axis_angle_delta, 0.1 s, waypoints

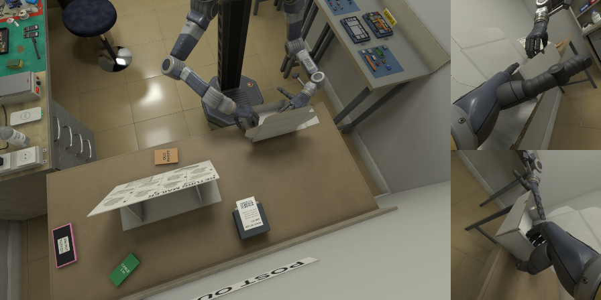R 564 -152 45, 41 14 -90, 1 99 15, 48, tips 16 16 124, 20 81 125, 4 78 125, -13 78 122, -27 80 109. L 549 58 -4, 29 -55 -78, -43 66 -62, 96, tips 123 -11 37, 34 -146 93, 6 -155 101, -23 -148 93, -50 -124 80. Base. Camera 986 -417 983, -33 13 -94, 29 96 3

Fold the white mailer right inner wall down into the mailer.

right position: -0.1 -0.2 -2.2; rotation: -0.97 0.26 0.00 6.1; gripper: 4.6; thumb: 0.0 0.0 0.0; index: 0.1 -0.3 0.1; middle: 0.0 -0.1 0.0; ring: 0.0 0.0 0.0; little: 0.0 0.0 0.0
left position: -0.1 -0.1 -0.2; rotation: 0.56 0.83 -0.06 0.6; thumb: 0.0 -0.1 0.1; index: 0.0 -0.1 -0.1; middle: 0.0 -0.2 -0.3; ring: 0.0 0.0 0.0; little: 0.1 0.1 0.2
base: 0.1 0.0 0.0
